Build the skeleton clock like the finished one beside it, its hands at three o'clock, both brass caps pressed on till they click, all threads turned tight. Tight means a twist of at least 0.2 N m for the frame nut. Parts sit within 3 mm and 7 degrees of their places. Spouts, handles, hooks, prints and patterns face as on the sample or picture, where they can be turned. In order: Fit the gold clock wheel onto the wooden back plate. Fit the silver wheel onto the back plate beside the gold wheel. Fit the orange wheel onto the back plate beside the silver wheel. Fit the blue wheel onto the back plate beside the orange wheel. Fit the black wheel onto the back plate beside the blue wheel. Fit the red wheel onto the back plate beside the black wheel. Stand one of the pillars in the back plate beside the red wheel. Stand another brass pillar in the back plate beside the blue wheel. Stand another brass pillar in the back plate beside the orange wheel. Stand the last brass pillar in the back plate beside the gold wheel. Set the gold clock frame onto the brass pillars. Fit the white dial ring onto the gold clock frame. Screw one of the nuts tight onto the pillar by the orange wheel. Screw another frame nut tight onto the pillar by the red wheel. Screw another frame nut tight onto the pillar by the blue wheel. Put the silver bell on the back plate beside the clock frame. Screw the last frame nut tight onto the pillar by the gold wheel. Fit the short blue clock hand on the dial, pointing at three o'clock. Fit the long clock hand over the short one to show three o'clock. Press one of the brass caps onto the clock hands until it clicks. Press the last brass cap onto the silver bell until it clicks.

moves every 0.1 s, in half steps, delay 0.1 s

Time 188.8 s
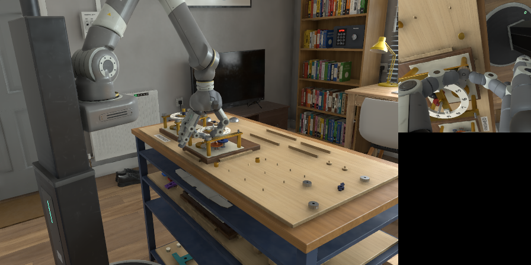C517 R504586520500600500402500480017t500478658i530603673m500518661r470594676e453439553

R499502498500560500500
R499502498500560500500
R499502498501554502500
R499502498499534503500
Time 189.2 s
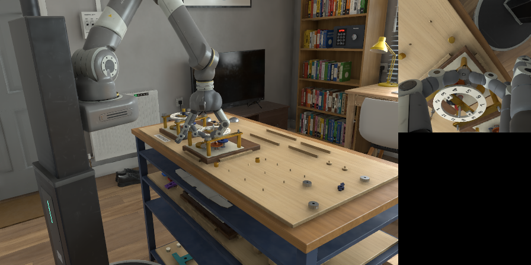C517 R504586521501600500403501526017t500478658i530603673m500518661r470594676e452443561

hold
hold
hold
R497502499500488500500t500509495i500503499m500485492e503490486
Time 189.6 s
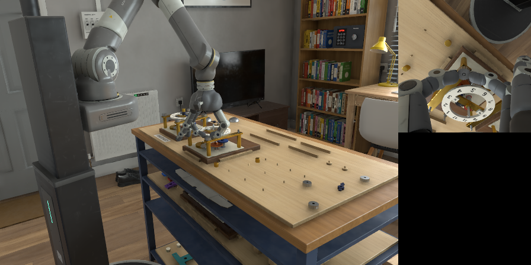C517 R504586521500600500408500540017t500478658i530603673m500518661r470594676e452445564

R496502498500472500500t500499500i500501500m500499500
R498502497501440502500t500498500m500501500
R498502497500412500500t500497500m500503500
R499502498500400500500t500496500m500505500
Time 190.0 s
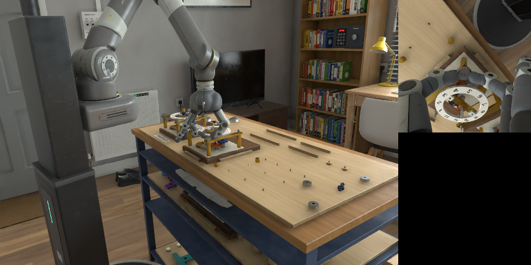C517 R504586520500600500402500518018t500477658i530604673m500518661r470594676e452442559

R499500498500396500500i500502499r500502499
R502500499500396500500i500504498m500503500r500504498
R502500499500398500500t500501500i500512491r500517491
R502498499500400500500r500520489
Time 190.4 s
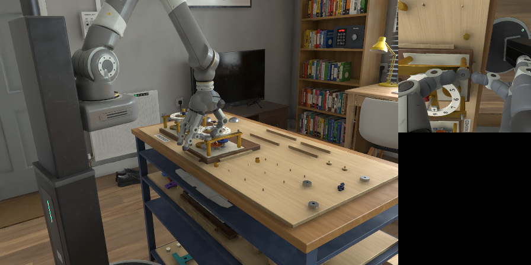C517 R503586520500600500418500443026t500473658i530604673m500522661r470595675e454436548

R502498499500400500500i500516488r500517490
R502500499500400500500i500515488r500515489
R502500499500406500500i500511492r500511492
R500500500500442500500
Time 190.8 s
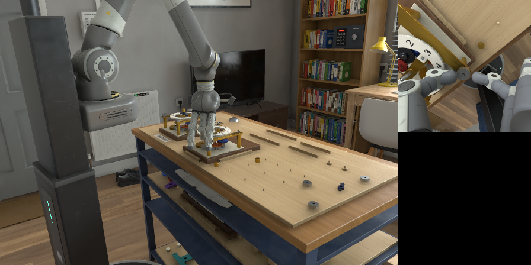C517 R504586520500600500490500400025t500475658i530616664m500523661r470618662e455433536

R498500501501482502500i500505496r500504497
R498500501i500505495
hold
Rt500504500i500503497m500495500
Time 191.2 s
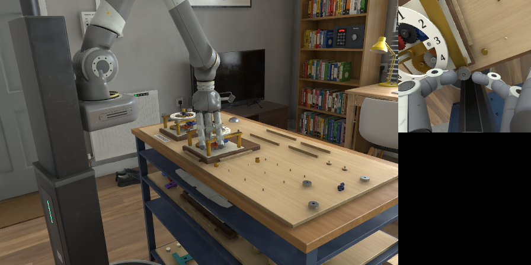C517 R504586520500600500508500400025t500475658i530622660m500523661r470625657e455433535

Rt500505500m500494500
hold
R502500499499502498500t500499499m500494499
Rt500502498i500503497m500494497
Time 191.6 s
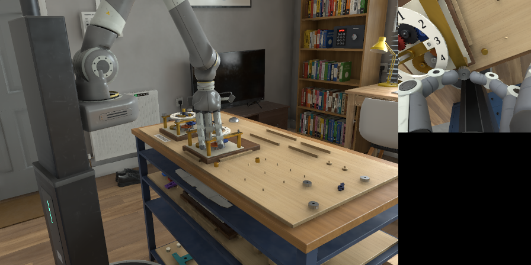C517 R504586520500600500507500400019t500477659i530621660m500519661r470624657e455433535

R502500499500502500500i500501499r500498502
R500502500501504502500t500505498r500497502
R500500500500516500500i500501499r500497503
R500500500500530500500i500501499m500495498r500498502
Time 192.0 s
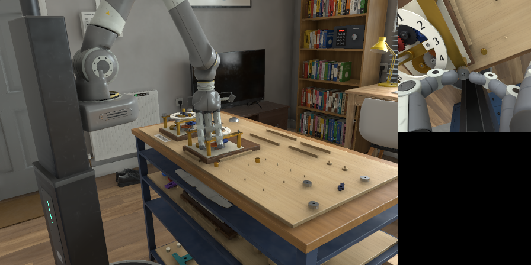C517 R504586520500600500505500400018t500476658i530620661m500518660r470623659e455433535

R500502500500530500500t500506497i500500499m500494497r500495504
R500502500500524500500m500493497r500497503
R500502500500522500500t500506497i500501499m500492496
R500502500500520500500
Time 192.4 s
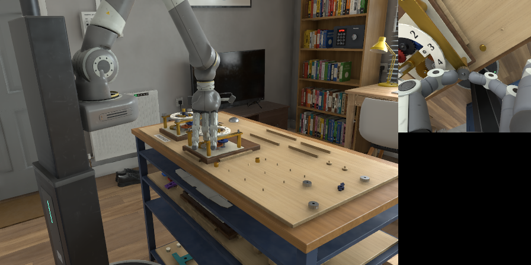C517 R504586520500600500485500401018t500476658i530616665m500518660r470616664e455433538

R500502500500520500500t500507497i500503498m500490496r500502498
R500500500500522500500
R500500500500522500500t500508496i500502498m500489495r500501499
R500502500500520500500t500509495m500488494
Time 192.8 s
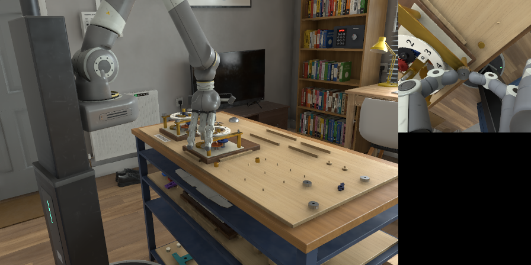C517 R504586520500600500467500405018t500477659i530617664m500518660r470614666e454434540

R500502500500520500500t500510495i500499500m500487493r500502498
R500502500500520500500i500496503m500486493
R500502500500522500500t500511495i500494504m500485493r500502498
R500502500500524500500t500511494i500493505m500484492
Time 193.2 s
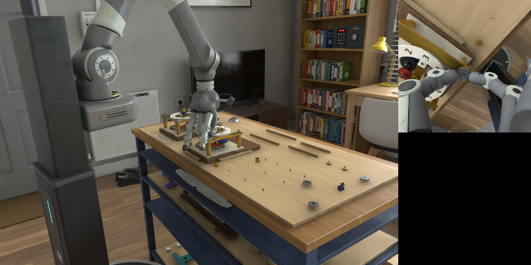C517 R504586520500600500455500411018t500477658i530615664m500518660r470612668e454434541

R500502500500538500500
R500502500500554500500t500512494i500495503m500483491r500504497e497508518
R500502500500562500500
R498502501500560500500t500513493i500497502m500482490r500504497
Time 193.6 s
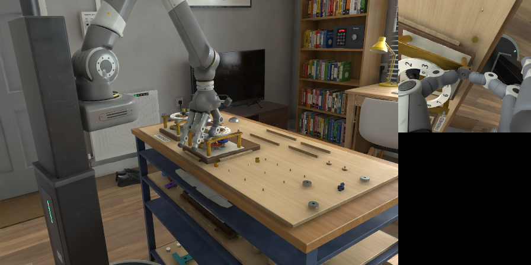C517 R504586520500600500428500431018t500477659i530608670m500518660r470610669e454436545

R498502501500546500500
R500502500500530500500t500513492i500497501m500481489r500503498
R500500500500522500500
R500500500498520501500t500514492i500497501m500480488r500502498
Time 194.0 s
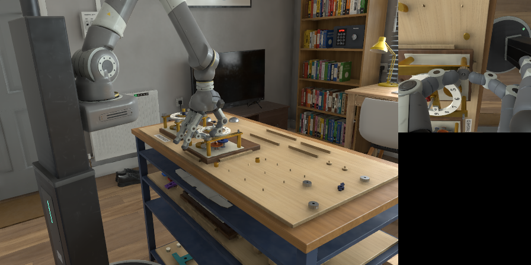C517 R504586520500600500410500456016t500478658i530604672m500517660r470610669e453437549

R500500500500520500500
R500500500500524500500i500498502m500478488
R500500500500540500500t500515491i500497502m500478487r500495503
R500500500500490500500i500497502m500477487r500492505
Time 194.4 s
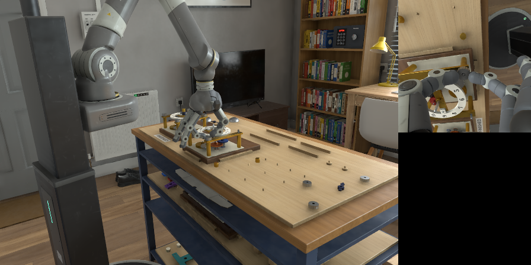C517 R504586520500600500405500469016t500478658i530603672m500517660r470611668e453438552

Rt500516490i500497501m500476485r500492505
Ri500497501r500494503
Rt500517490i500497501m500475485r500495502
Rt500517489i500498501m500475484r500496502
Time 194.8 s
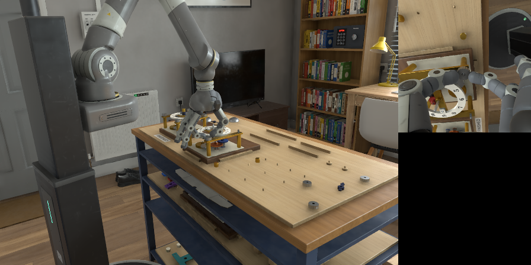C517 R504586520500600500406500466016t500478659i530599674m500517660r470603672e453438551

R500500500500506500500t500518489i500498501m500474484r500494503
R499500498500520500500
R501500497500532500500
R501500497500536500500
